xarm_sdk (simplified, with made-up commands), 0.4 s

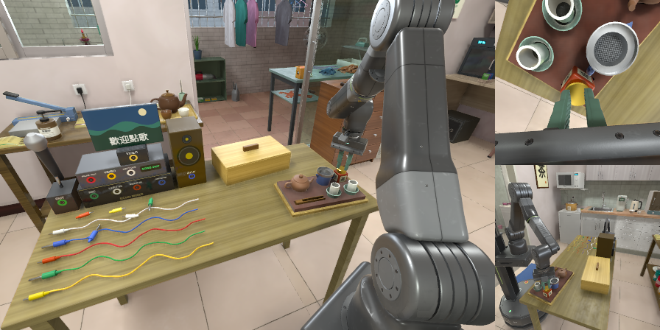R 422 -426 91, 1 -1 -100, 96 27 0, 18. Base. Camera 71 342 574, 65 -54 -54, -63 -77 1
arm.set_servo_cartesian([422.2, -425.9, 90.6, 179.8, 0.4, 105.9])
arm.set_gripper_position(139)
base.move(0.0, 0.0, 0.0)

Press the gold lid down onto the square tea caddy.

arm.set_servo_cartesian([421.8, -425.9, 93.4, 180.0, 0.1, 105.9])
base.move(0.1, 0.0, 0.0)
